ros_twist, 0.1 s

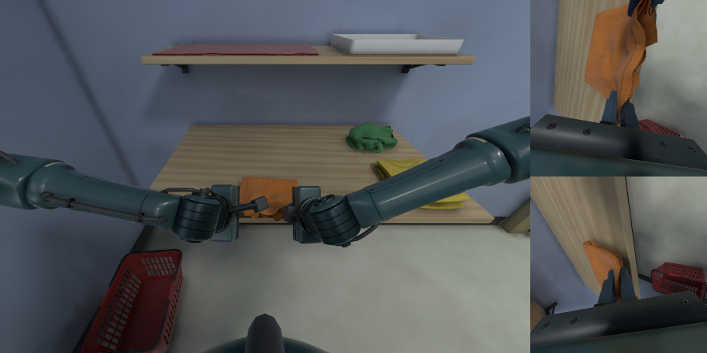R 471 -69 828, 71 17 -68, -69 0 -73, 8. L 473 63 828, 70 -19 -69, -70 1 -72, 8. Base. Head 0 38. Camera 116 0 1214, 79 0 -62, 0 -100 0

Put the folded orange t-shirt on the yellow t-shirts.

right_twist: {linear: {x: 0.022, y: 0.000, z: 0.087}, angular: {x: 0.00, y: 0.26, z: -0.01}}
right_gripper: {position: 0.007}
left_twist: {linear: {x: 0.009, y: 0.008, z: 0.092}, angular: {x: 0.03, y: 0.26, z: -0.01}}
left_gripper: {position: 0.007}
cmd_vel: {linear: {x: 0.000, y: 0.000}, angular: {z: 0.00}}
head: {pan: 0.00, tilt: 0.00}
